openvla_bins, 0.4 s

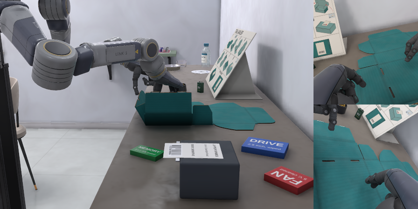R 32 8 1139, -1 95 31, 73 -20 66, 96, tips 15 -12 123, 23 106 124, 6 106 125, -10 40 66, -22 39 60. L -33 -56 1317, 15 97 -21, -99 14 -5, 49, tips 15 -3 124, 15 -90 126, 6 -43 74, -10 -40 66, -21 -39 60. Base. Camera 342, -1 -97 -26

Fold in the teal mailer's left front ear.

128 149 133 128 128 128 255 128 128 128 128 128 128 128 128 128 128 128 128 128 128 128 128 128 128 128 128 128 129 128 128 128 128 128 128 128 128 128 128 128 128 128 128 128 128 128 128
